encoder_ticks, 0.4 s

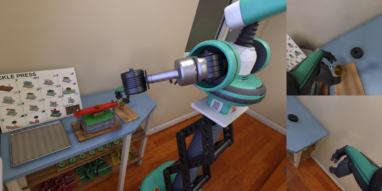R joints 81 65 -112 115 -145 43 -113, 446 -217 153, -1 0 -100, 98 18 0, 18, tips 15 30 125, 24 63 125, 6 63 126, -10 40 66, -21 39 60. L joints 59 52 -91 96 25 -57 84, 503 243 88, 0 2 -100, -97 -26 -1, 54, tips 15 -12 124, 24 -81 126, 6 -81 125, -10 -40 66, -22 -39 60. Torso joints 424. Base. Camera -253 808 718, 60 -61 -52, -63 -76 15
2974,2792,774,3362,401,2538,763,18,15,30,125,24,63,125,6,63,126,-10,40,66,-21,39,60,2717,2644,1009,3145,2337,1401,3005,54,15,-12,124,24,-81,126,6,-81,125,-10,-40,66,-22,-39,60,424,0,0,2048

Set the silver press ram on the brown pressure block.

2974,2792,774,3362,401,2538,763,18,15,30,125,24,63,125,6,64,125,-10,40,66,-21,39,60,2688,2620,1006,3102,2307,1428,3024,54,15,-13,125,24,-81,125,6,-82,125,-10,-40,66,-21,-39,60,424,0,0,2048
